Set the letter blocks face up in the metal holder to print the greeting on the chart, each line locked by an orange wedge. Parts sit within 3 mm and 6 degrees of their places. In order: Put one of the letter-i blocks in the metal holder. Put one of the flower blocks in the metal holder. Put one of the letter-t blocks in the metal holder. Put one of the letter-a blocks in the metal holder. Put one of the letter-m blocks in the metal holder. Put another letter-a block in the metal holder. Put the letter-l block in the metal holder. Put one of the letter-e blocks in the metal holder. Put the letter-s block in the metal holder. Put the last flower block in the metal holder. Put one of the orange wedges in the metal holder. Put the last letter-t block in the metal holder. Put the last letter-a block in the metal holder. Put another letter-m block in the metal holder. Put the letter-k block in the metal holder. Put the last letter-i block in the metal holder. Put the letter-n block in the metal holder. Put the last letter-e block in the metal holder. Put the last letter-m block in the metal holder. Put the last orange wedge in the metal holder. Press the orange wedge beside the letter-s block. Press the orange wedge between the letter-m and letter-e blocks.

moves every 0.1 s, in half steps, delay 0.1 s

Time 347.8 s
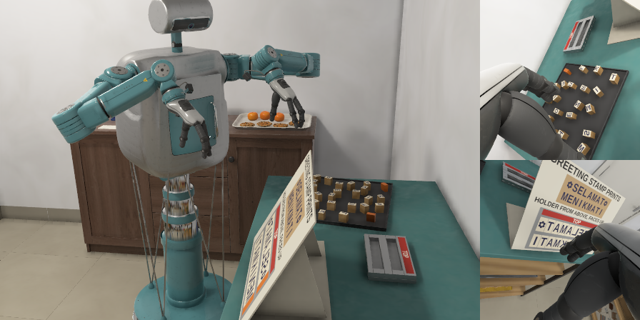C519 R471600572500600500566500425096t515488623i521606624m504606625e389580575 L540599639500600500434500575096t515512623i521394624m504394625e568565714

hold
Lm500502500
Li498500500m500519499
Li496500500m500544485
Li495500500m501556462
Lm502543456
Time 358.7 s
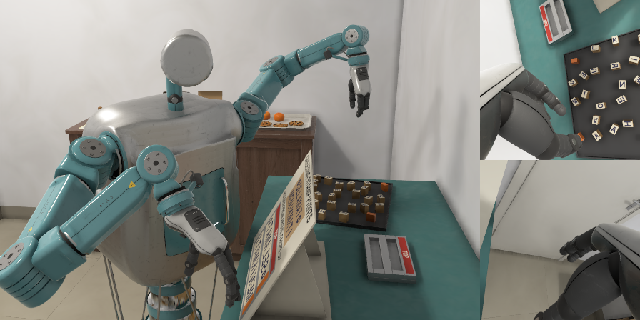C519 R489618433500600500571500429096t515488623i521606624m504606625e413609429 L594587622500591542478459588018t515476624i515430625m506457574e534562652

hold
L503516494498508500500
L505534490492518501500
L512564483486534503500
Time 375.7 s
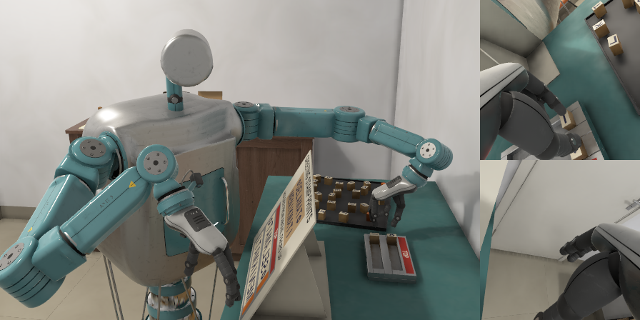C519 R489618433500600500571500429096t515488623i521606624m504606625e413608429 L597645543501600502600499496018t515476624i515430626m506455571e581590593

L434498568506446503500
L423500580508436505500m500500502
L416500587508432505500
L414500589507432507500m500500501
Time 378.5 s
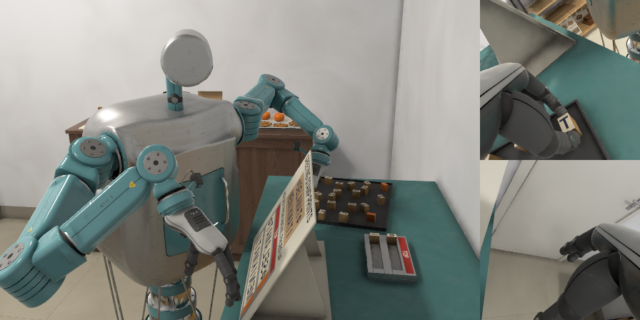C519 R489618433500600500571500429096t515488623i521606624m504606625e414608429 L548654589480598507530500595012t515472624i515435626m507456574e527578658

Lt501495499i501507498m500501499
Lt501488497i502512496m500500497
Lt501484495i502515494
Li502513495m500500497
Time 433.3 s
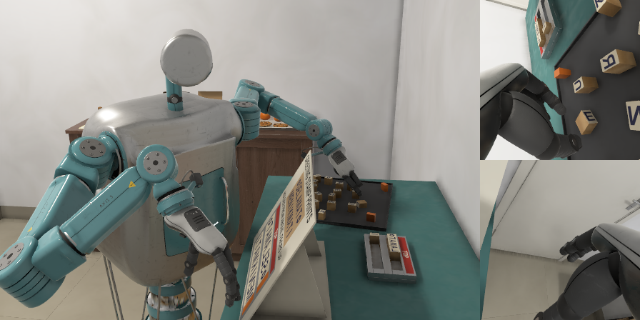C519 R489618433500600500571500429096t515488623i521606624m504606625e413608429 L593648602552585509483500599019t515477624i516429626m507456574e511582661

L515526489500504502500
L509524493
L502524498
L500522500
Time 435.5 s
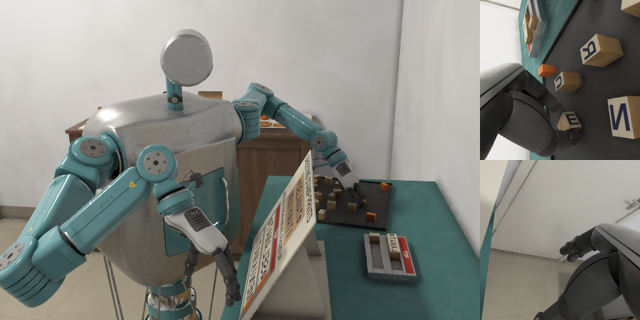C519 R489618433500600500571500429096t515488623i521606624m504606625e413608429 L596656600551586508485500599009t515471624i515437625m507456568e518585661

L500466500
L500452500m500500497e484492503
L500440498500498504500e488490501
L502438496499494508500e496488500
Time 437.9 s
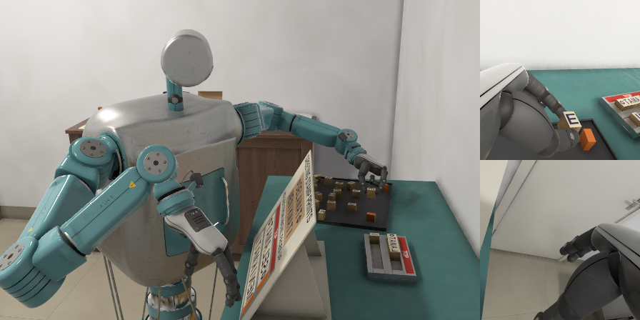C519 R490618433500600500571500429096t515488623i521606624m504606625e414609429 L601643589472553420405500532009t515470624i515437625m507456563e526599657

L500536500
L500534500
L500532500
L500530500
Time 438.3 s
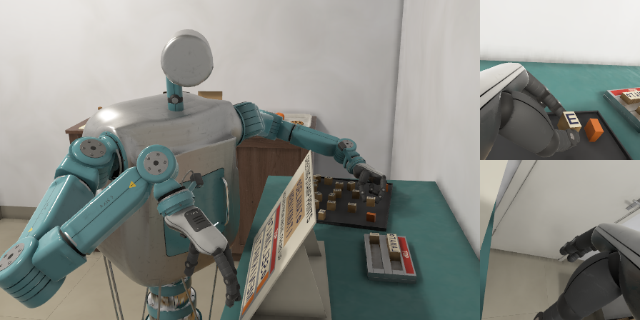C519 R489618433500600500571500429096t515488623i521606624m504606625e414609429 L601650589473553419405500532009t515470624i515437625m507456563e526606656

L500526500
L500522500t501488497i502512497m500499500e499518494
L500514500t500496499i500504499e496514496
L500506502t500501500i500499500m500501500e498508498
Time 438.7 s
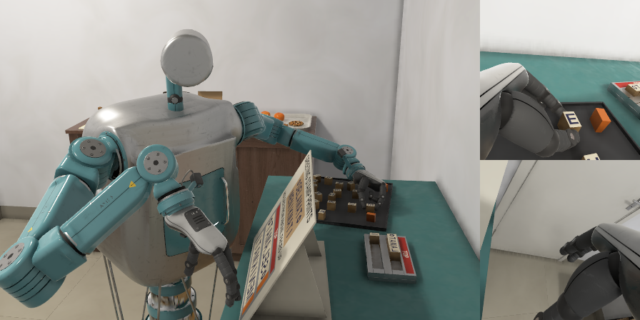C519 R489618433500600500571500429096t515488623i521606624m504606625e414609429 L601655589473553420405500532009t515470624i515437626m507456563e526610654

L500502500500500502500t500502500m500501500
Lt500502500i500499500
L500500500500500500500t500502500i500498500
Lt500505500i500494500m500500502
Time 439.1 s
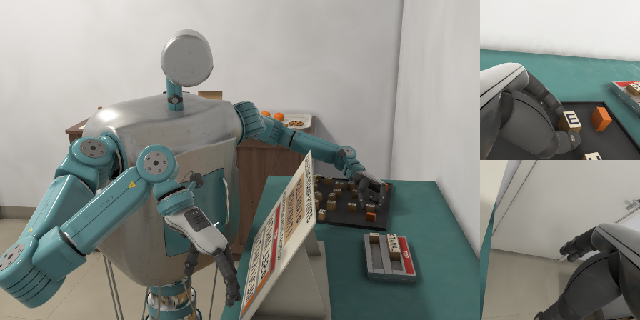C519 R489618433500600500571500429096t515488623i521606624m504606625e414609429 L601656589472552419405499532012t515473624i515435626m507456563e526611654

Lm500500504
Lt500503500m499500508
Lm499501507
Lm499500506
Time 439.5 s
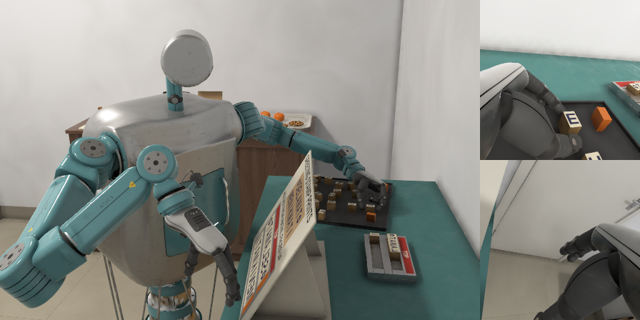C519 R489618433500600500571500429096t515488623i521606624m504606625e414609429 L601656589473552419405500532019t515477624i515429626m506457569e526611654

Lm500500502
Lm500500502
Lm500499502
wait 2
L500492500
L500482500
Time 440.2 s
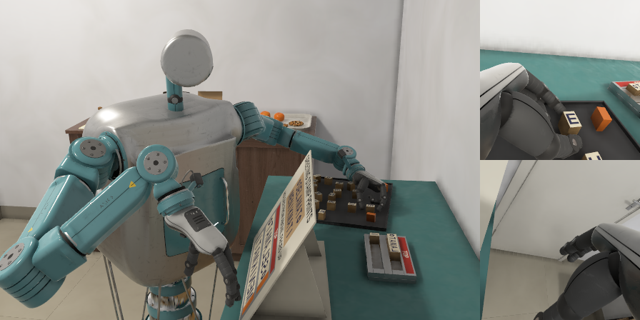C519 R489618433500600500571500429096t515488623i521606624m504606625e414609429 L601656589473553419405499532020t515477624i515429626m506456574e526611654

L500466500
L500456500504500498500i500501500
L498458498514500495500t500496499i500505499
L496468496525500492500t500499500i500502500
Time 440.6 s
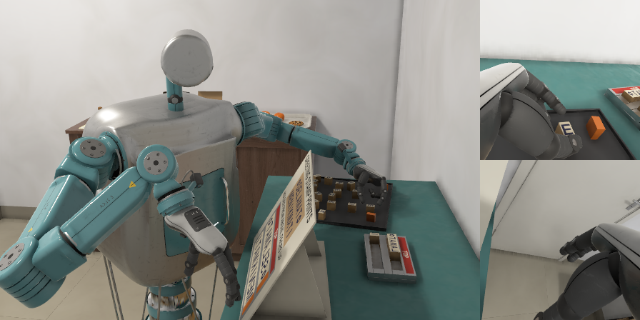C519 R489618433500600500571500429096t515488623i521606624m504606625e414609429 L601649589473554420405500532020t515477624i515429626m506456574e525607656

L495480493531500489500
L494490495537500487500i500499500
L495494493548500484500e514414505
L493494491558500481500e520408498
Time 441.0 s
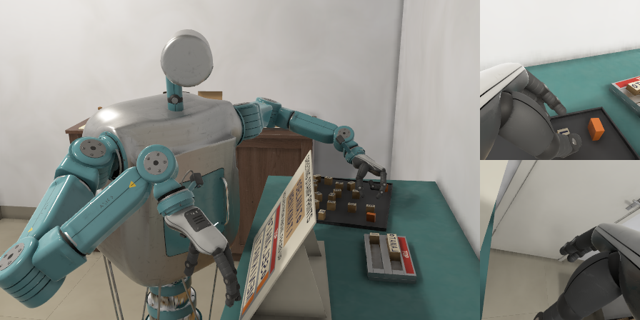C519 R489618433500600500571500429096t515488623i521606624m504606625e414609429 L600645589478572434405499531018t515476624i515430626m506456574e525594659

L491494489560502481500
L491496487558502481500
L491500487558502481500
L493500489560500479500
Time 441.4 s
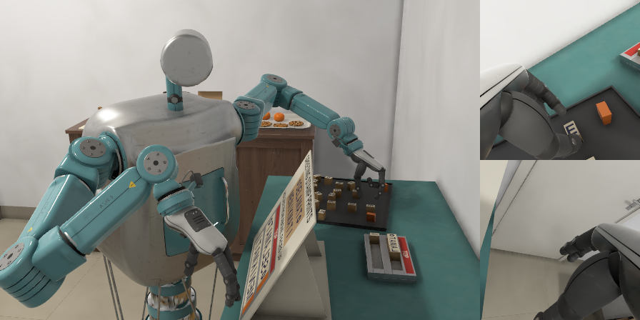C519 R489618433500600500571500429096t515488623i521606624m504606625e414609429 L599645588489595471405499532018t515476624i515430625m506456574e531576657

L497498492554498479500
L499498494544498482500
L498506496533500489500
L498516496523500494500
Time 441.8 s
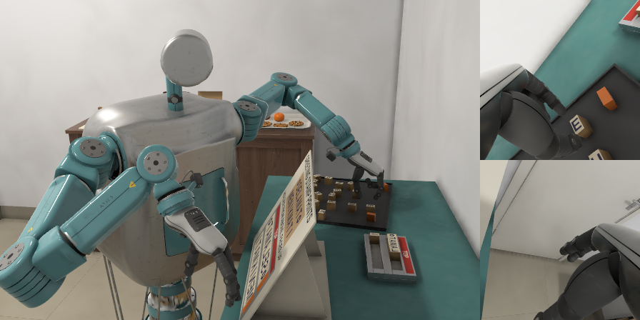C519 R489618433500600500571500429096t515488623i521606624m504606625e414608429 L598645588503600509405500532018t515476624i515430625m506456574e540576653

L498516498512500495500
hold
L500502500502500500500
L500500500
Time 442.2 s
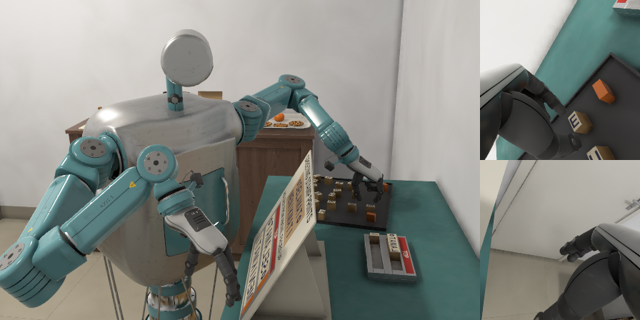C519 R489618433500600500571500429096t515488623i521606624m504606625e414608429 L598648588507598520405500532018t515476624i515430625m506456574e544577650

hold
L504502500
L510508497
L512516495
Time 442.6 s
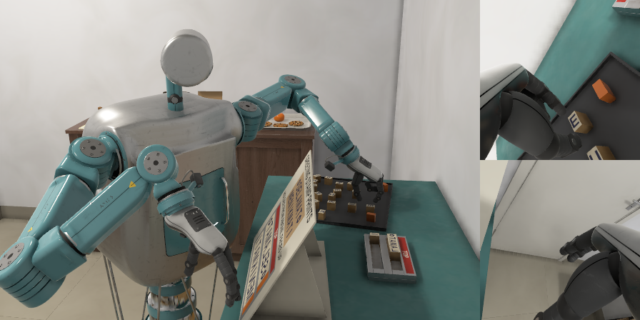C519 R489618433500600500571500429096t515488623i521606624m504606625e414608429 L598648588506598520405500531018t515476624i515430625m506456574e545577650

L510520497
L506520499
L502518498500502500500
L500514500t500495500i500504500
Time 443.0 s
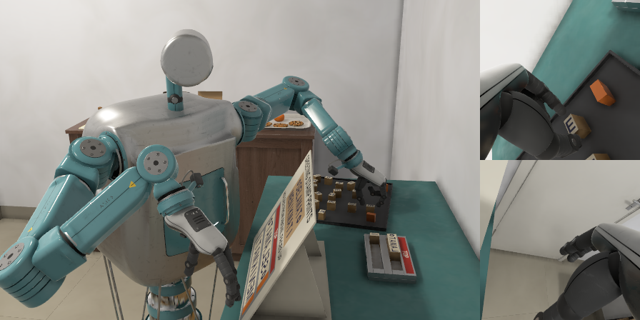C519 R489618433500600500571500429096t515488623i521606624m504606625e414608429 L600652587506598520405499531018t515476624i515430625m506456574e547578649

hold
L500502500i500504500
Lt500496500i500504500
Lt500496500i500504500
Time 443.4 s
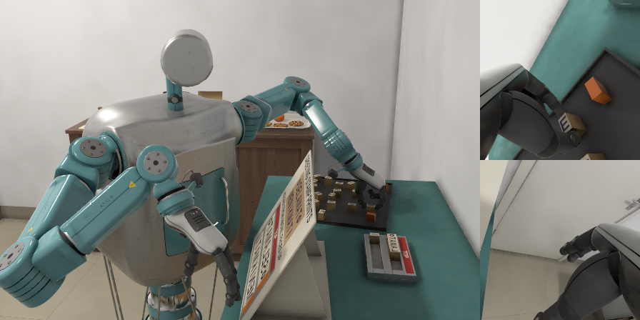C519 R489618433500600500571500429096t515488623i521606624m504606625e413608429 L600653587506598520405499532012t515472624i516434625m506456574e548579648

Lt500501500i499500500
Lt500495498i500505498m500500499
Lt501489497i501511497m500500497
Lt501484495i502515495
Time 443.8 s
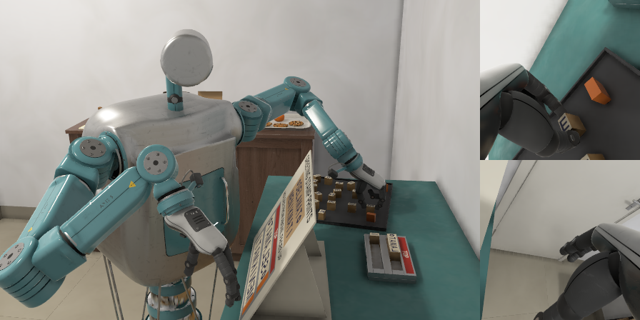C519 R489618433500600500571500429096t515488623i521606624m504606625e413608429 L600653587506598520405499532011t515472624i515435625m506456574e548579648

Lm500500497
Lm500500497
Lm500500497
Lm500500497
Lm500500497
hold
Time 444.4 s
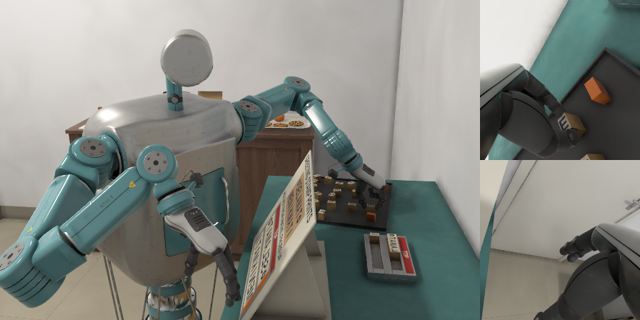C519 R489618433500600500571500429096t515488623i521606624m504606625e414608429 L600654587506598520405499532009t515470624i515436625m506456568e548579648

L500496500m500500497
L500488500
L500472500m500500497
L500456500
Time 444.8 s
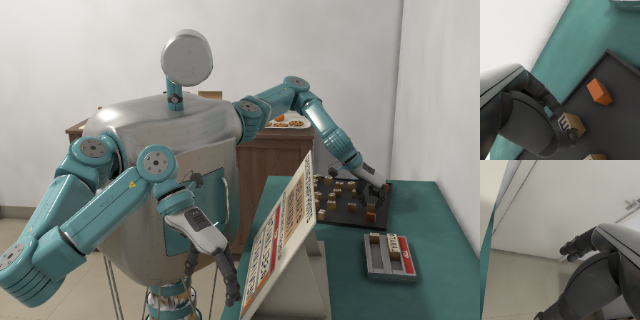C519 R489618433500600500571500429096t515488623i521606624m504606625e414608429 L600652587506598520405499532009t515470624i515436625m506456565e548578649

L498452496500506500500
L499458486500516500500e487500509
L500470476500526500500
L499484470500534500500
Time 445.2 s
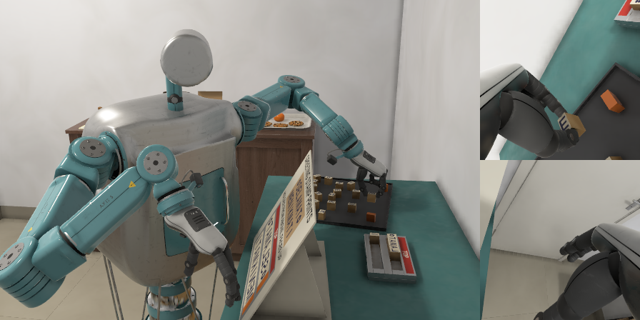C519 R489618433500600500571500429096t515488623i521606624m504606625e414608429 L600642585508598520408499540009t515470624i515436625m506456563e545577650

L497494466500542500500
L498500460498550500500
L496500451498558502500
L495500445500566502500
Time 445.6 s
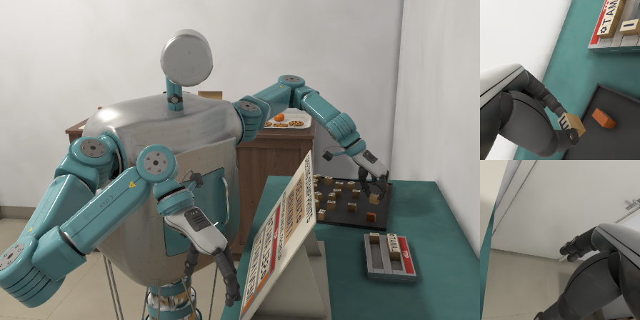C519 R489618433500600500571500429096t515488623i521606624m504606625e414609429 L600641577514598516426500568009t515470624i515436625m506456563e545577650

L497500442500570500500
L497500442498572500500
L497500442498572500500
L497502442500574500500
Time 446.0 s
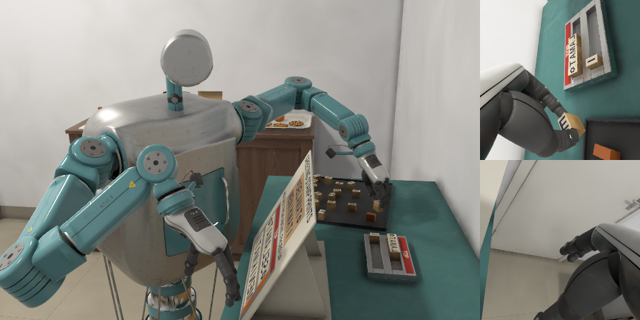C519 R489618433500600500571500429096t515488623i521606624m504606625e414608429 L599641564519598507469499595009t515470624i515436625m506456563e550578647

L497500440500574500500
L497500440500572500500
L497500442500572500500
L497500442498572500500
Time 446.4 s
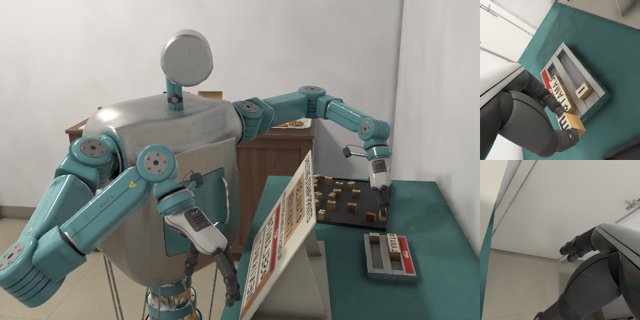C519 R489618433500600500571500429096t515488623i521606624m504606625e414608429 L599641551520598496522499598009t515470624i515436625m506456563e561584638

L497500440498572500500e553530424
L499500440500572500500e552526412
L499500440500574498500
L499502440500572498500
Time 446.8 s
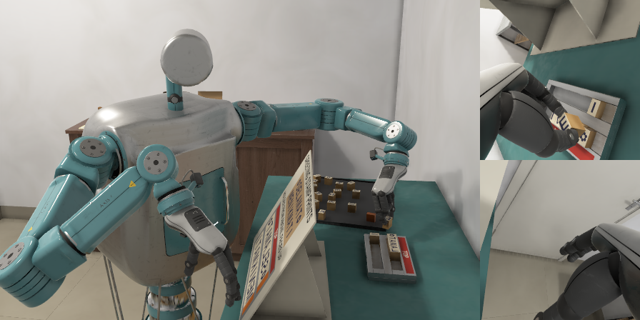C519 R489618433500600500571500429096t515488623i521606624m504606625e413608429 L598641538514598486569500572009t515470624i515436625m506456563e572590622

L499500440500572498500
L499500440500572500500
L499500442500568500500
L499502448500562498500
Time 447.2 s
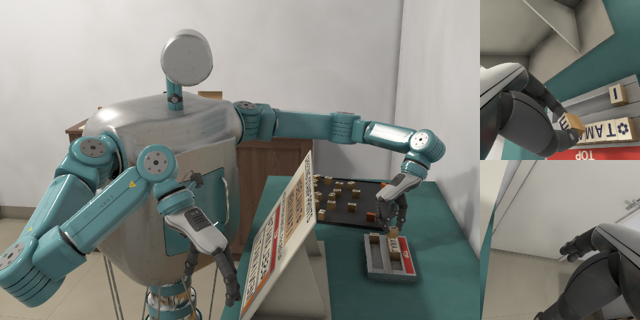C519 R489618433500600500571500429096t515488623i521606624m504606625e414608429 L598641524505598480596501527009t515470624i515436625m506456563e580595597

L500502456500554498500e499488396
L501504464502544498500
L500508472502532498500
L500518480500522498500
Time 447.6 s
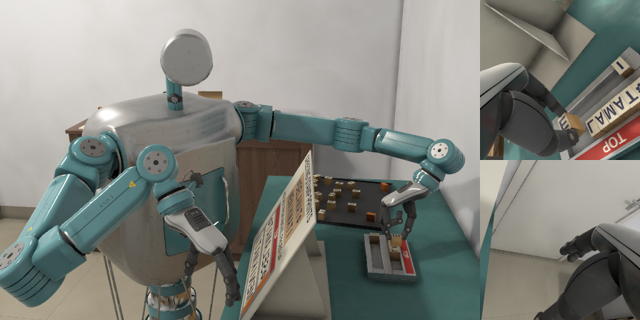C519 R489618433500600500571500429096t515488623i521606624m504606625e413608429 L597641516498598479600501492009t515470624i515436625m506456563e580594575

L501516488500512498500
L500510496
L500502498500502500500
hold
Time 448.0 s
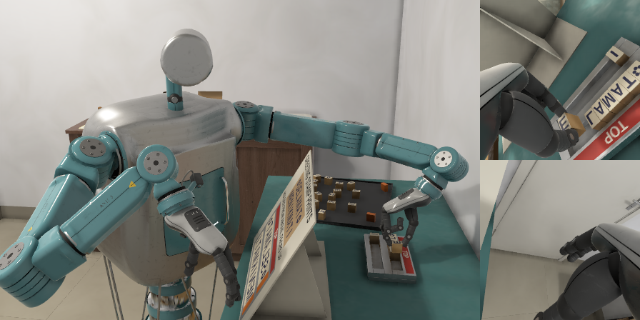C519 R489618433500600500571500429096t515488623i521606624m504606625e413608429 L597644513496598480598500482009t515470624i515436625m506456563e578594567

hold
hold
L500508504500498498500
L500516504
